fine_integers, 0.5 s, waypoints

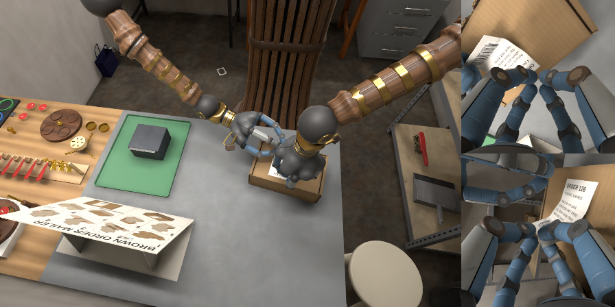R 593 14 136, 27 93 -24, -58 -4 -81, 15, tips 0 -18 177, 13 0 174, 2 16 178, -12 -1 178. L 694 56 135, -5 -3 -100, 16 99 -4, 11, tips 0 16 179, 15 0 179, 0 -16 179, -16 0 179. Base. Camera 1058 -45 862, -49 -12 -86, -18 98 -4
59295,1359,13564,-16555,7534,2129,1450,0,-1797,17673,1270,35,17392,249,1613,17784,-1207,-95,17810,69356,5609,13519,-2450,-30847,494,1148,0,1551,17852,1543,-6,17885,-37,-1556,17882,-1583,19,17861,0,0,0

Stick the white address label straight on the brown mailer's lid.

59320,1363,13540,-16553,7536,2133,1399,0,-1921,17742,1291,42,17438,250,1593,17882,-1215,-102,17814,67179,3804,9470,-2378,-29988,1281,1180,0,1543,17847,1581,-6,17904,-36,-1593,17900,-1620,19,17879,17,4,3
